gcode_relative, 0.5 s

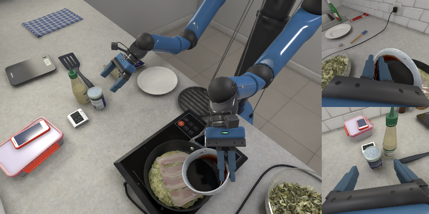R 827 -188 112, 81 -12 -58, -15 -99 0, 94. L 814 397 206, 55 67 -49, 64 -72 -26, 14. Camera 1065 427 713, -41 -48 -78, -76 65 1

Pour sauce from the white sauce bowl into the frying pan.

T2 G91 G1 X-0.1 Y0.8 Z-0.2 A0.3 B0.0 C0.0 S1.1
